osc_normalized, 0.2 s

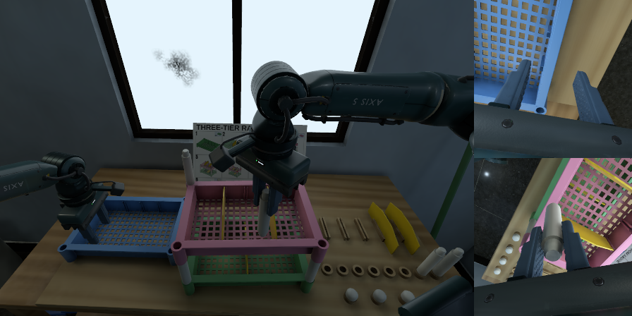R 354 -184 353, 0 0 -100, 93 36 0, 22. L 583 168 159, 0 0 -100, -92 40 0, 50. Base. Head -22 37. Camera 110 -32 666, 75 -29 -60, -37 -93 0

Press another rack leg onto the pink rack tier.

[0.088, 0.284, 0.000, 0.000, 0.000, 0.000, 1.00, 0.000, 0.000, 0.000, 0.000, 0.000, 0.000, 0.09, 0.000, 0.000, 0.000, 0.000, 0.000]
